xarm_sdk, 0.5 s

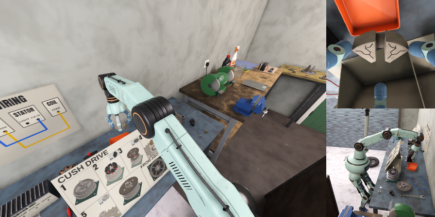R 579 165 1031, -24 4 -97, -59 -80 11, 76, tips 0 -48 147, 41 24 147, -37 21 146. Base. Camera 49 171 1534, 69 -36 -62, -46 -89 0
arm.set_servo_cartesian([578.5, 164.9, 1031.1, 173.5, 12.3, -37.9])
arm.set_gripper_position(456)
arm.move_thumb(0.0, -48.1, 146.9)
arm.move_index(40.6, 24.5, 146.9)
arm.move_middle(-37.1, 21.3, 146.4)
base.move(0.0, 0.0, 0.0)

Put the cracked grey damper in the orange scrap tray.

arm.set_servo_cartesian([577.3, 190.9, 950.5, 172.5, 14.0, -45.1])
arm.set_gripper_position(432)
arm.move_thumb(0.0, -45.1, 146.5)
arm.move_index(37.6, 21.2, 146.7)
arm.move_middle(-37.0, 21.4, 146.6)
base.move(-0.2, 0.0, 0.0)
